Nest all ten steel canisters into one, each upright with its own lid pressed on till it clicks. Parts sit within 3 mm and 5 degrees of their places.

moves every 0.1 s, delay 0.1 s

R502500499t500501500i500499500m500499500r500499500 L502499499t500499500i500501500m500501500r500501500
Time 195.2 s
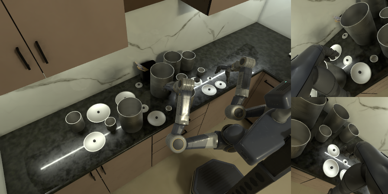C550 R628739502500600500454500589096t515488623i521606624m504606625r487607622l472604602e626733422 L537731456500600500546500411096t515512623i521394624m504394625r487393622l472396602e534726372

R500499498501497500500t500509501i500491501m500491500r500491500l500493504 L504499500500503501500t500491501i500509501m500509500r500509500l500507504
R497499497502493499500t500511501i500487501m500488500r500488500l500491505 L506500502500507503500t500489501i500513501m500512500r500512500l500509505
R495498496503490498500t500515501i500486501m500488500r500488500l501491504 L508500503500510504500t500485501i500514501m500512500r500512500l500509504
R494498495504488497500t500513500i500488500m500488500r500488500l501490504 L510500503500512505500t500487500i500512500m500512500r500512500l501510504
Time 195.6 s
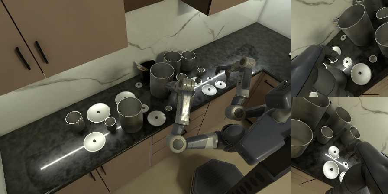C550 R627739502501600502448499585083t515497624i521595625m504597625r487597622l472597606e626733421 L539732456497600500540501408083t515503624i521405625m504403625r488403622l472403606e533727372

R493498495504487497500t500513500i500488500m500488500r500488500l500492503 L511501503500513505500t500487500i500512500m500512500r500512500l501508503
R493499494504487497500t500513500i500489500m500488500r500488500l500487502 L511501504500514505500t500487500i500511500m500512500r500512500l500513502
R492499494504485497500t500513500i500488500m500488500r500488500l500487501 L512500504500515506500t500487500i500512500m500512500r500512500l500513501
R492498494505484497500t500511500i500490500m500488500r500488500l500490499e500499495 L512500504500515506500t500489500i500510500m500512500r500512500
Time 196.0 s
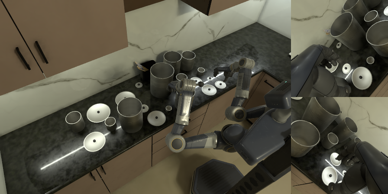C550 R623739500505599509432497573053t515513624i521580626m504582625r488582622l473584610e626733420 L542732458490599501520503402053t515487624i521420626m504418625r488417622l473416610e533729374

R491498494505484497500t500503500i500494500m500495500r500495500l500498499e501496494 L512501504500516506500t500497500i500503500m500501500r500507500l500505499
R491498493505484496500t500502500i500497500m500495500r500495500l500497500 L513502504500517506500t501484497i500509498m500505499r500505500l500504499e500504505
R491498493505483496500t500499500i500498500m500499500r500498500l500497500 L513501504500517506500t500501500i500501500m500501500
R491498493505483496500t501510498i500494499m500496499 L513500505500517507500t501487497i500509498m500507499l500502500
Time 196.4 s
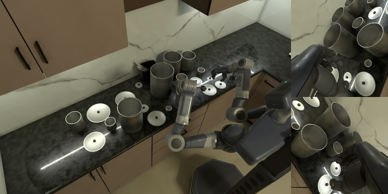C550 R619738497508598518415497553038t515520624i521572626m504574625r488574622l472577609e627732417 L547733461481598505494503400032t516474624i521429625m504425625r488427622l473425609e533731376

R491500493505483496500t500502500i500499500m500499500 L513502505500517507500t499505501i500498501m500502500
R491498493505483497500t500509498i500496499m500497499e501496497 L513501504500517506500
R491498493505482497500t499497501i500503500m500500501e501493495 L514501504500518506500
R491498493506482496500e501493497 L513501504500518507500
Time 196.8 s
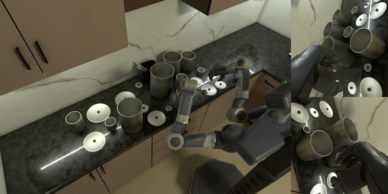C550 R614737495507596528404499528029t515526623i521568625m504571625r488572622l472574609e627731416 L552734463473596511468501405032t515476624i521429625m504428625r488428622l473426609e533733379

R492498493506483496500e500500502 L513501504500517507500
R492499493505483496500e499505504 L513501504500517506500
R492498494504484496500e499502506 L512501504500517506500
R492498494504484497500e499501503 L512501504500516506500
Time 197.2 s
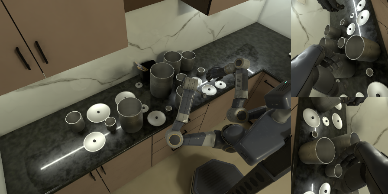C550 R609737492504592538400504502034t515522624i521571625m504572626r488572622l472574609e627731416 L557734465467593519443497418034t515478624i521429626m504428625r488428622l473426609e533734383

R493499494505485497500e500499501 L512501503500515506500
R493499494505486497500 L511501502500515506500
R494498494504486497500 L510501503500514505500
R494497495503487497500 L509500503500513505500
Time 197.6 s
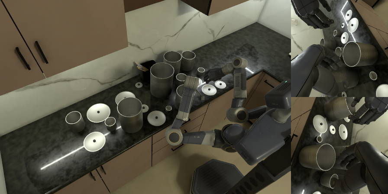C550 R605736490500589545403510479034t515522624i521571625m504572626r488572622l472574609e627731416 L561735467464589527426491433034t515478624i521429626m504428625r488428622l473426609e533735386

R495498496503488498500 L509501503500512505500
R496499496503489498500 L508501502500510504500
R498499496502493499500 L506500501500507503500
R500499498501497500500 L504499500
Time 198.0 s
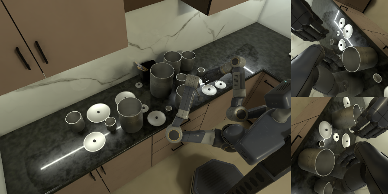C550 R602735489495587549408515463034t515522624i521571625m504572626r488572622l472574609e627731417 L564735469464587533417485447034t515478624i521429626m504428625r488428622l473426609e534736390

hold
hold
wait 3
R503499499 L503499499
hold
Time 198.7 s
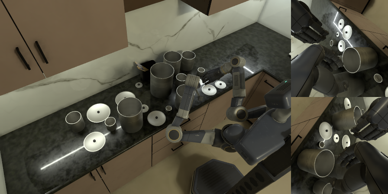C550 R602735489494587549409515462034t515522624i521571625m504572626r488572622l472574609e627731417 L564735469464587534416485448034t515478624i521429626m504428625r488428622l473426609e534736390

hold
hold
R502497499 L501496500e500493498
R502490499e500489500 L501489500e500487498
R502481499e500480500 L502481499e500482500
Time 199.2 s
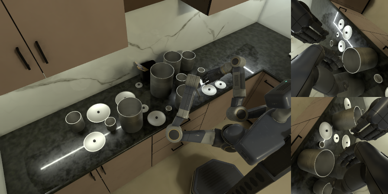C550 R602735488494587549409515462034t515522624i521571625m504572626r488572622l472574609e627730417 L564735469464587534416485448034t515478624i521429626m504428625r488428622l473426609e534734390

R502476499e500476500 L503477499e500478501
R502475500e500476501 L502475499e500477501
R501477500e500478501 L501476499e500478501
R501482500e500482500 L501481500e500482500
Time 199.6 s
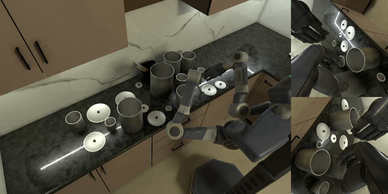C550 R602725488494587549409515462034t515522624i521571625m504572626r488572622l472574609e627720417 L564725469463587534416485448034t515478624i521429626m504428625r488428622l473426609e534725390

R501490499e500490500 L502490500e500490500
L502497499
hold
hold
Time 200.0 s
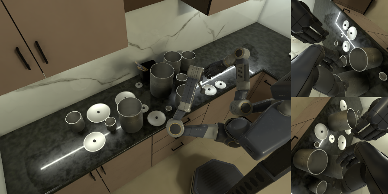C550 R602720488494587549409515462034t515522624i521571625m504572626r488572622l472574609e627715417 L564720469463587534416485448034t515478624i521429626m504428625r488428622l473426609e534720390

hold
hold
R502499500e498509509
Re498515515
Re498514512
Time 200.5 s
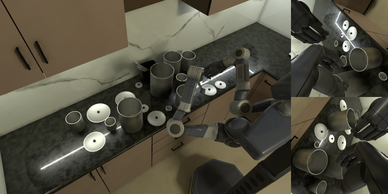C550 R602720488494587549409515462034t515522624i521571625m504572626r488572622l472574609e626717418 L564720469464587534416485448034t515478624i521429626m504428625r488428622l473426609e534719389

hold
hold
hold
hold
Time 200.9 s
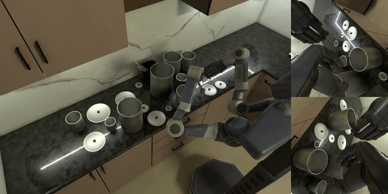C550 R602720489494587549409515462034t515522624i521571625m504572626r488572622l472574609e626720421 L564720469464587534416485448034t515478624i521429626m504428625r488428622l473426609e534719389

hold
B501500501
B506503506
B516507515
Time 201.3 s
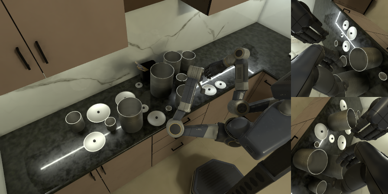C550 R602720488494587549409515462034t515522624i521571625m504572626r488572622l472574609e626720421 L564720469463587534416485448034t515478624i521429626m504428625r488428622l473426609e534719389

B525512524
B533516532
B540519539
B546522545
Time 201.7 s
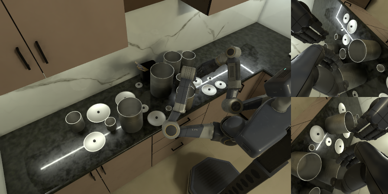C550 R587720491490587548411515456034t515522624i521571625m504572626r488572622l472574609e614720426 L550720469461587531420485442034t515478624i521429626m504428625r488428622l473426609e525720387

L501499499 B549524548
B550525549
B550525549
B548524547
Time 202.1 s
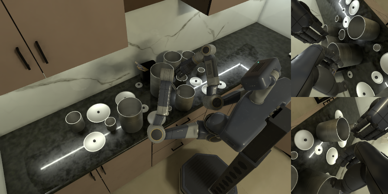C550 R552720492484587546419515444034t515522624i521571625m504572626r488572622l472574609e590720432 L519720465457587525429485431034t515478624i521429626m504428625r488428622l473426609e506720381

B544521543
B538518537
B531515530
B523511522
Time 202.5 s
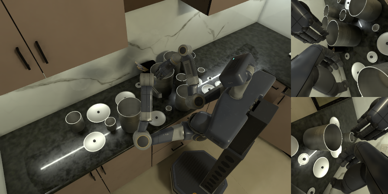C550 R520721489478587544427515433034t515522624i521571625m504572626r488572622l472574609e566720434 L491720457455587519439485422034t515478624i521429626m504428625r488428622l473426609e490719372

B513506514
hold
hold
hold
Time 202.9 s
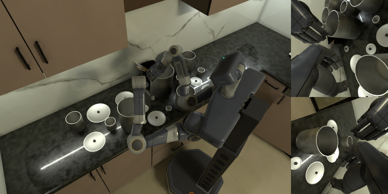C550 R509720486476587543430515430034t515522624i521571625m504572626r488572622l472574609e558720433 L482720454454587517443485419034t515478624i521429626m504428625r488428622l473426609e485719368

hold
hold
hold
hold
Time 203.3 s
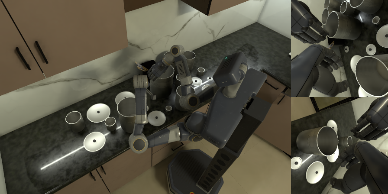C550 R511720486476587543430515430034t515522624i521571625m504572626r488572622l472574609e558720434 L483720454453587517443485419034t515478624i521429626m504428625r488428622l473426609e485719369

hold
hold
R503499500
R499502500 L499502500
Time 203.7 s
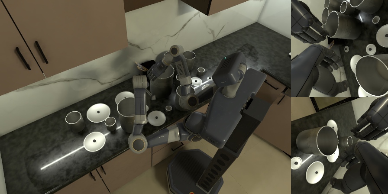C550 R510720486476587543430515430034t515522624i521571625m504572626r488572622l472574609e558720434 L483720454453587517443485419034t515478624i521429626m504428625r488428622l473426609e485719369

R493511499e503500493 L493511499
R486521498e506499487 L487521497500499500500
R479529495500499500500e507501486 L481530495
R475536494500498500500 L476536493500499500500
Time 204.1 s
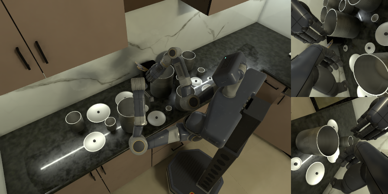C550 R507725486476587543430515430034t515522624i521571625m504572626r488572622l472574609e560720431 L479725453453587517443485419034t515478624i521429626m504428625r488428622l473426609e486723367

R473540494e502520498 L474539493500499500500
R472541496501499501500e501521501 L473540494500499501500
R472541495e500525505 L473541495500499501500
R473540495500499501500 L474540494500498500500
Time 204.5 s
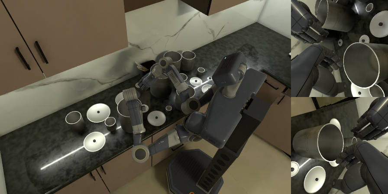C550 R494742483475587542432515429034t515522624i521571625m504572626r488572622l472574609e561727429 L467742450453587516444485418034t515478624i521429626m504428625r488428622l473426609e489736362

R475537496 L477536494
R479532496500498501500 L480531495e506513496
R485522497 L486522496e504508497
R492512498 L493512498500499501500
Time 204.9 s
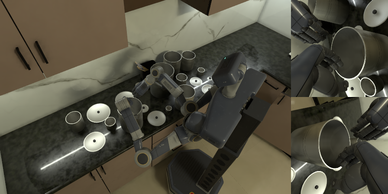C550 R482759481475587542433515427034t515522624i521571625m504572626r488572622l472574609e561736432 L456759448453587515446485417034t515478624i521429626m504428625r488428622l473426609e492745360

R498505499 L498504499
R501501500 L501500500
R501499500500500500500
L502499500
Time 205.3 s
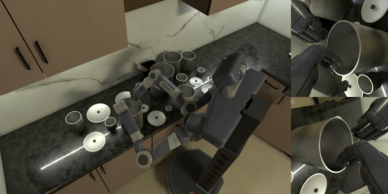C550 R480763481474587542433515427034t515522624i521571625m504572626r488572622l472574609e561737432 L453763447452587515447485417034t515478624i521429626m504428625r488428622l473426609e493747360

hold
R502499501
Rt500502500i500499500m500497499r500498500l500498500 Lt500499500i500502500m500501500r500502500l500502500
R502506500t500506500i500496500m500494499r500495500l500495500 L502505500t500496500i500506500m500504500r500505500l500505500
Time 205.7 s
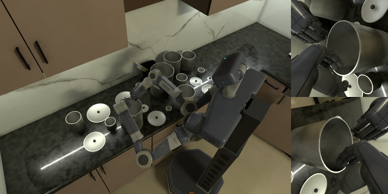C550 R479763481474587542433515427034t515522624i521571625m504572626r488572622l472574609e561737433 L453763447452587515447485417034t515478624i521429626m504428625r488428622l473426609e493747360

R501516500r500495500l500495500 L501515500r500505500l500505500
R501524500t500505500i500496500m500495500r500495500l500495500 L501524500t500496500i500506500m500504500r500505500l500505500
R502529500t500505500i500496500m500496500r500495500l500495500e505513499 L501529500t500496500i500506499m500504500r500505500l500505500
R502525500t500504500i500496500m500496500r500495500l500495500 L502525501i500506499m500504500r500505500l500505500
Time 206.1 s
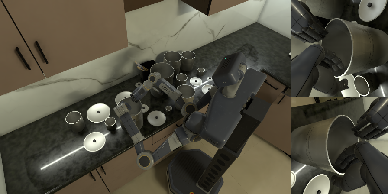C550 R479771481474587542433515427023t515528625i521567625m504565625r488566622l472569609e562741433 L453771447453587515447485417024t515473624i521435626m504433625r488434622l472432609e495751359

R502516500t500504500i500496500m500495500r500495500l500495500 L502516501t500496500i500505500m500504500r500505500l500505500
R502508500t500505500i500496500m500496500r500495500l500495500 L502508500t500496500m500504500r500505500l500505500
Rt500505500i500496500m500496500r500495500l500495500 Lt500496500i500503500m500504500r500505500l500505500
Rt500505500i500496500m500495500r500494500l500495500 Lt500496500i500505500m500504500r500505500l500505500
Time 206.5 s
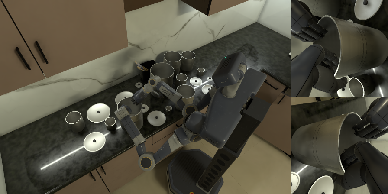C550 R479777481474587542433515427012t515534625i521562625m504560625r488560622l472562609e563745432 L453778447452587515447485417014t515469624i521441625m504438625r488440622l472438609e498756359

Rt500505500i500496500r500494500l500495500 Lt500496500i500505500m500504500r500505500l500505500
Rt500505500i500496500m500495500r500494500l500495500 Lt500496500i500505500m500504500r500505500l500505500
Rt500505500i500496500m500495500r500499499l500495500 Lt500496500i500505500m500504500r500501500l500505500
R502500501t500501500i500495500m500499500r500500499 Lt500496500i500500499m500504500
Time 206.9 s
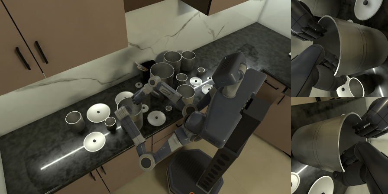C550 R479777481474587542433515427003t515538625i521557625m504555626r487555623l472556609e564745432 L453777447453587515447485417005t515464624i521445626m504442625r487445622l472444609e498756359

Rt500500499i500495500m500500499 L501499500499500500500t500496500i500500499m500504500
Rt500503499i500497500m500498499l501498500 Lt500499500m500504500
Rt502520493i499493497m500493498r501497499l501497500 Lt500498499i500503499m500499500r500502499l500502500
Rt504533485i499486493m501490496r501496498 Lt501483494i499511497m500503498r500503499
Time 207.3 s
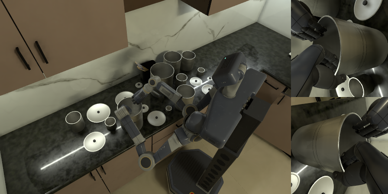C550 R479777481474587542433515427001t515538625i521555626m504555626r487556622l472553609e564745432 L453777447453587514446484417001t515462625i521445625m504446625r487444622l472447609e497755359

Rt505540478i499481490m501488494r501495498 Lt504470486i499517493m500507496r501505498
Rt505538478m501487493 Lt505464480i498521490m501510495r501506498
Ri499481490
Rt505537479 Lt504464480i496521490l500501500
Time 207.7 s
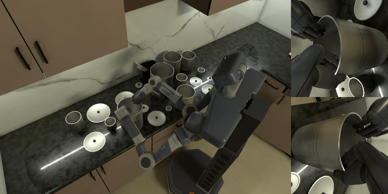C550 R480778481474587542434515427000t515542624i517554625m504555626r488556621l473551609e564745432 L453777447453587514446484417000t516460624i523447625m505447624r488445622l472449609e497755359

hold
hold
Li498521489
Re500508506
Re502520513
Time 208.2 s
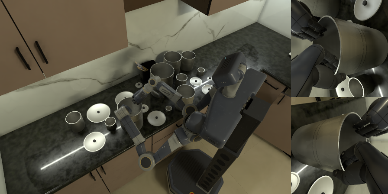C550 R479777481474587542434515427000t516541624i523554625m504554626r488555621l473551609e563745432 L453777447453587514446484417000t516459624i521447626m505447624r488445622l472450609e497755359

Re503526518
Re503525521
Re504524523 L502499500500500500500
Re504522525
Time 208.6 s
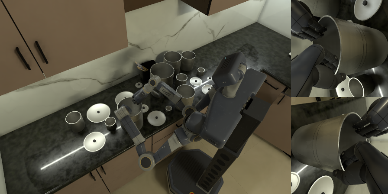C550 R479777481474587542434515427000t516541624i523554625m504554626r488555621l473551609e565755439 L453777447453587514446484417000t516460624i522447625m505447624r488445622l472450609e497755359

Re503519525
Re503517526
Re504515527
Re504512527
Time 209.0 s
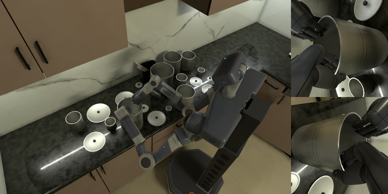C550 R479777481474587542434516427000t516541624i523554625m504554626r488555621l473551609e567764450 L453777447453587515446485417000t516460624i522447625m505447624r488445622l472450609e497755359

Re503510527
Re503509527
Re503507527 Lm499508496r501506497
Re503504527
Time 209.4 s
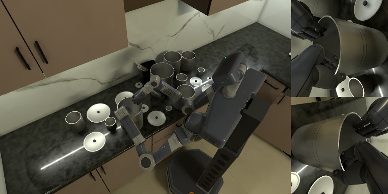C550 R479777481474587542434516427000t516541624i523554625m504554626r488555621l473551609e569769461 L453777447453587515446485417000t516460624i522447625m505447624r488445622l472450609e497755359

Re503503528
Re503501528
Re503499527 L501499500
Re503497527
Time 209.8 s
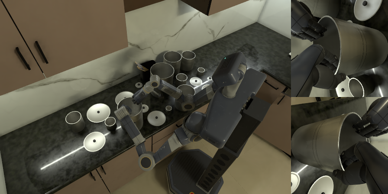C550 R479777481474587542434516427000t516541624i523554625m504554626r488555621l473551609e570771473 L454777447453587515446485417000t515460624i522447625m504447624r488446621l472450609e497755359

Re503496527
Re503494527
Re503493527
Rt503537479i497481491m501486493e502491527
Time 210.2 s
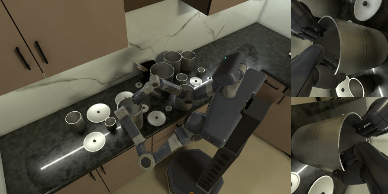C550 R479777481474587542434516427000t516541624i523554625m504554626r488555621l473551609e572769485 L454777447453587515446485417000t515460624i522447625m504447624r488446621l472450609e498755359

Re502488527
Re502486527
Re502484526
R500499501e502482525
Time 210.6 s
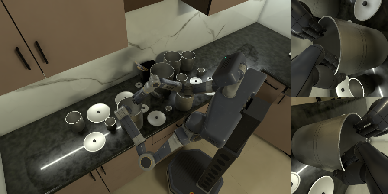C550 R480777481474587542434516427000t515541624i519554625m503554626r488555621l473551609e573764497 L453777447453587515446485417000t515460624i522447625m504447624r488446621l472450609e497755359

Re502480524 Lt505464480r500504498
R501494501e500481519 L501494500
R501484501e497484510 L501484500
R502470502 L503471501
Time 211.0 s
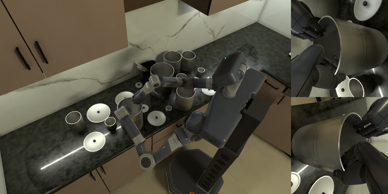C550 R480777481474587542434516427000t515542624i519554625m503555626r488555621l473551609e574756507 L453777447453587515446485417000t515460624i522447625m504447625r488445621l472450609e497755359

R505458504 L506460503e487476504
R509452509 L509454509
R513450516 L514451516
R517452523500501501500 L518453522
